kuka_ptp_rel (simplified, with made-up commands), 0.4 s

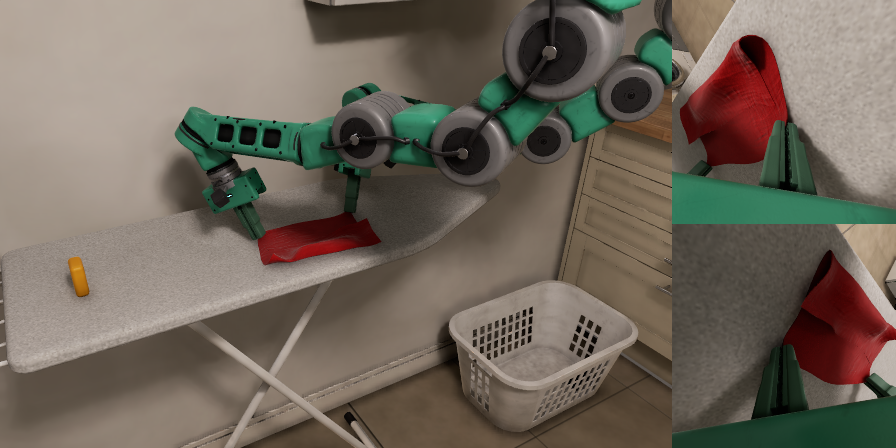R joints -27 27 12 60 164 123 139, 468 120 886, -22 39 -89, -43 78 45, 2. L joints 13 33 39 13 63 -142 -19, 514 326 887, -38 -22 -90, 79 42 -44, 2. Torso joints 346. Base. Camera -310 908 1453, 64 -61 -47, -69 -72 0

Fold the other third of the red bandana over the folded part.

R: PTP_REL {A1 -0.90, A2 -3.33, A3 2.69, A4 4.62, A5 -1.47, A6 2.44, A7 -6.26}
R: GRIP(0.4)
L: PTP_REL {A1 1.47, A2 -1.29, A3 3.55, A4 -0.07, A5 4.00, A6 -3.67, A7 -5.17}
L: GRIP(0.3)
